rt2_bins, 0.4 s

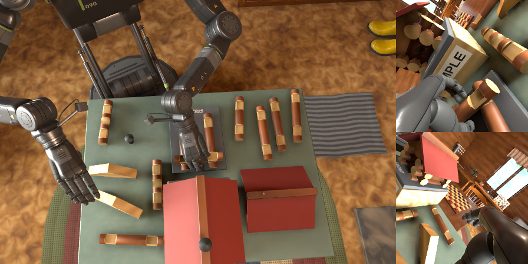R 575 -261 953, 34 -2 -94, 94 11 33, 96, tips 15 -12 123, 21 106 124, 4 106 125, -13 107 122, -28 104 102. L 621 58 815, 20 27 -94, -93 35 -10, 43, tips 15 -17 124, 24 -75 126, 7 -75 126, -10 -41 61, -22 -40 55. Base. Camera 890 -84 1850, -32 17 -93, 46 89 0

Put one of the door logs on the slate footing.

0 128 128 128 128 128 128 0 128 128 128 128 128 128 128 128 128 128 128 128 128 128 128 128 127 137 128 128 128 143 128 127 128 128 128 128 128 128 128 128 128 129 128 128 129 128 128 128
